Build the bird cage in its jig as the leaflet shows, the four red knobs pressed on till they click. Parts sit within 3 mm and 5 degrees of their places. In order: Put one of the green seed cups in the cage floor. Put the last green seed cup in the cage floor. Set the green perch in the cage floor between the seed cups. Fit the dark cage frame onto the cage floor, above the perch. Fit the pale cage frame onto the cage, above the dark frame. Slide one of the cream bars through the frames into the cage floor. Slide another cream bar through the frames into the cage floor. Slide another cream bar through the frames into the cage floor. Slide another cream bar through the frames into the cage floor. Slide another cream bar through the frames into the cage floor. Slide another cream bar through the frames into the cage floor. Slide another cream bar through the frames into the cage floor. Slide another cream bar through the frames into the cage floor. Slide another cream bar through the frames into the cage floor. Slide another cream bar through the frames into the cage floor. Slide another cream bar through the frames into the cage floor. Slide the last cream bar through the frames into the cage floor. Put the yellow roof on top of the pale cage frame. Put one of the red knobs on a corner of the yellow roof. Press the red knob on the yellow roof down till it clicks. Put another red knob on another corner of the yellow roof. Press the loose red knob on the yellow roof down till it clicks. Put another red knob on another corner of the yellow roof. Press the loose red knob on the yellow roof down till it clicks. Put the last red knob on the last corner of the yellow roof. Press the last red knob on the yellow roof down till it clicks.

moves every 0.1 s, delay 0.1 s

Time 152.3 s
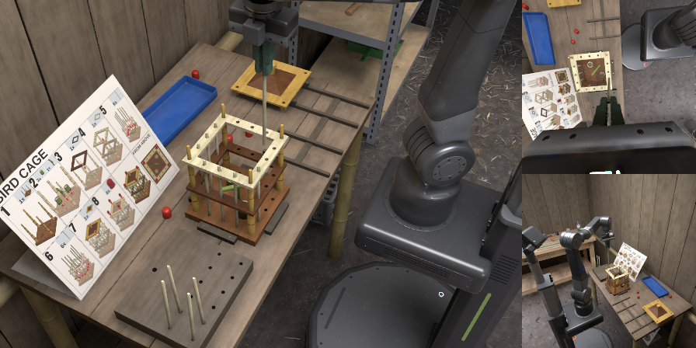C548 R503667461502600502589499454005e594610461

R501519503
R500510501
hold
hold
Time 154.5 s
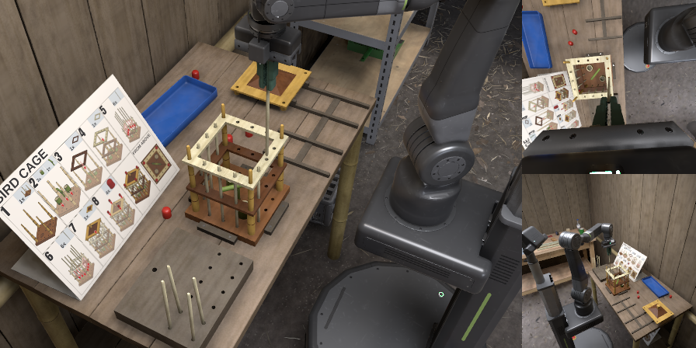C548 R504679464501600502589500454005e596610462

R500509501
R501511500
R501519500
R500527500
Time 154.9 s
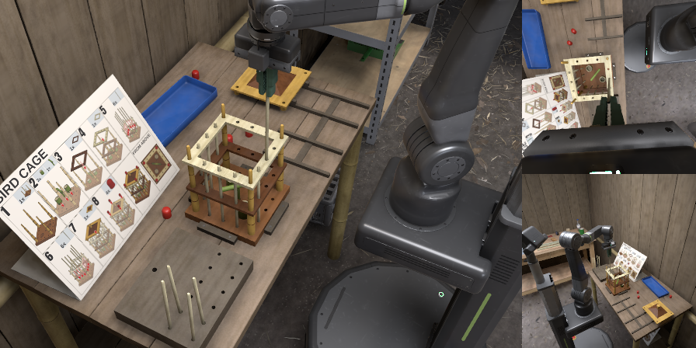C548 R504684464501600502589500454005e595610461

R500532500
R501533500
R501529501
R500523501
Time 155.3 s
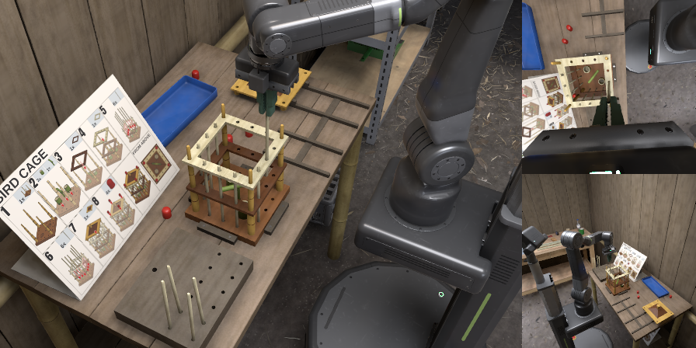C548 R504697464501600502589500454005e592610461

R500520500
R501520500
R501525500
R500531500
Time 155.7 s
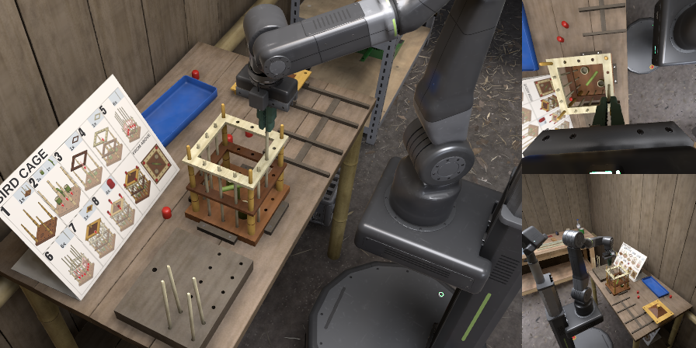C548 R504707464501600502589500454005e588610460

R500533500
R501532500
R501525501
R501519501
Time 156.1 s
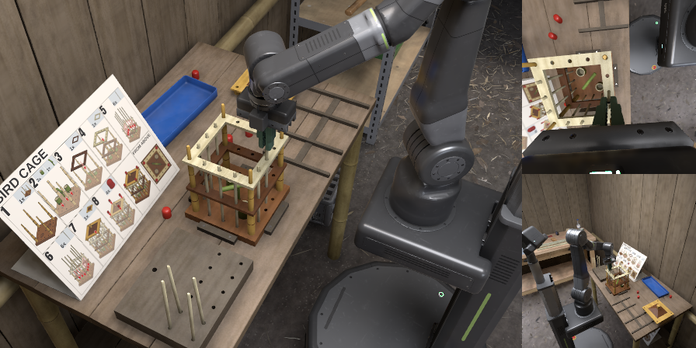C548 R504721464501600502589500454005e580611459

R501513500
R500509500
R500507500
R501506500
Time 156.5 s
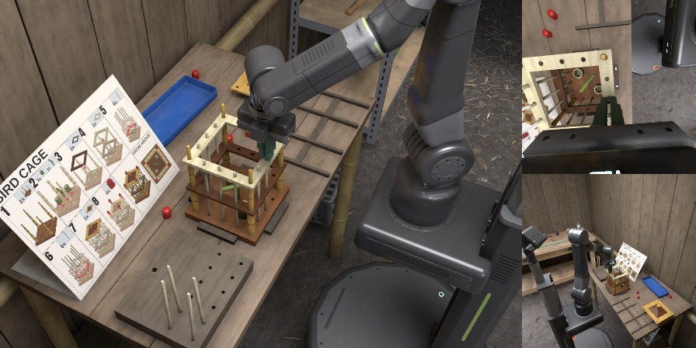C548 R504728464501600502589500454005e576611458

R501504500
hold
hold
R500500501499500500519
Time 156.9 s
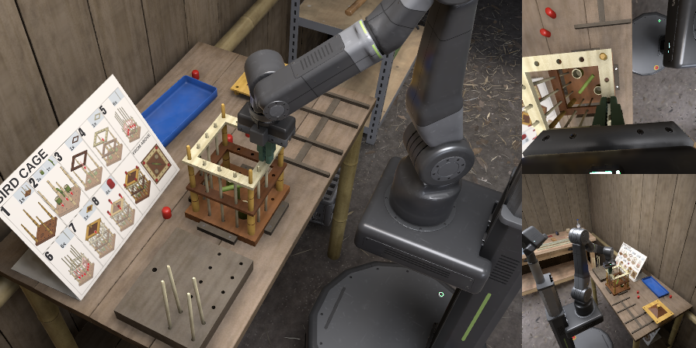C548 R504730464501600502589500454005e575612458

hold
hold
hold
hold
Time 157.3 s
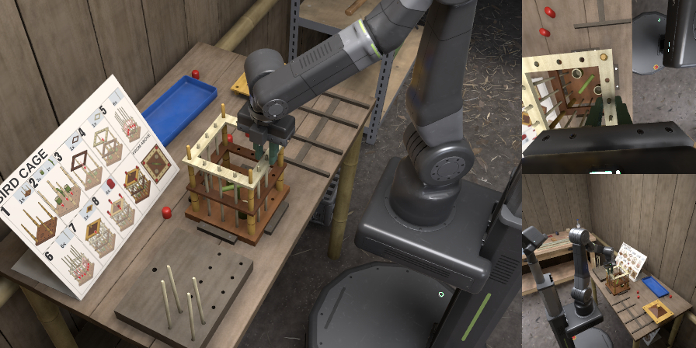C548 R504730464501600501589500454024e574612458

hold
R501499500
R501494500
R501488500
